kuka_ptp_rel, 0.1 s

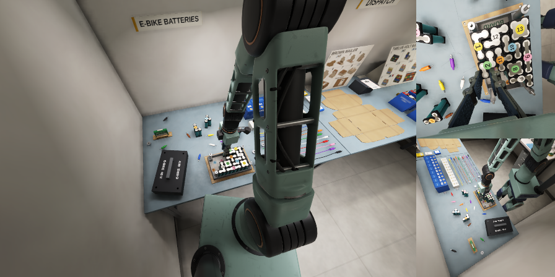R joints -20 31 -6 131 10 19 74, 372 90 93, -1 0 -100, -93 -37 1, 19. Torso joints 448. Base. Camera -9 143 752, 56 6 -83, 10 -99 0

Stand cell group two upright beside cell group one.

PTP_REL {A1 0.02, A2 0.42, A3 0.13, A4 -0.04, A5 0.11, A6 -0.38, A7 -0.02}
GRIP(9.0)
